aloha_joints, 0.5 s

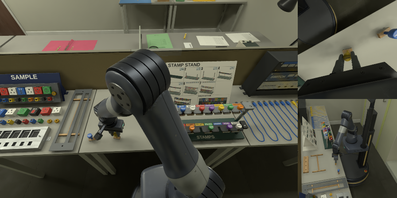R joints -48 41 97 0 42 58, 340 311 54, 0 0 -100, 18 98 0, 24. Torso joints 416. Head -3 50. Camera 18 151 717, 64 -3 -77, -5 -100 0
[-0.837, 0.708, 1.696, 0.002, 0.738, 1.021, 0.21, 0.416, -0.051, 0.871]

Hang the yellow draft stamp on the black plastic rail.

[-0.807, 0.624, 1.747, 0.001, 0.772, 0.987, 0.00, 0.416, -0.054, 0.872]
